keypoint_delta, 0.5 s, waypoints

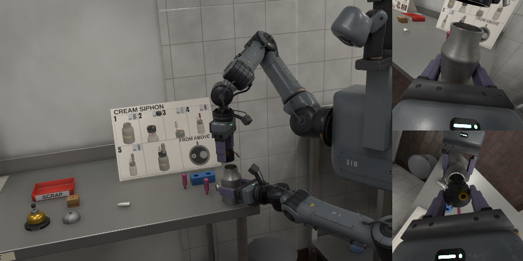R 61 487 1219, 0 100 0, -45 0 -90, 57. L 72 605 1216, -67 14 72, 73 0 68, 70. Base. Camera 1504, -2 31 95, 100 8 0

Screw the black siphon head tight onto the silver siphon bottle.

R512535492499499493508501511 L500500500492500494507500507
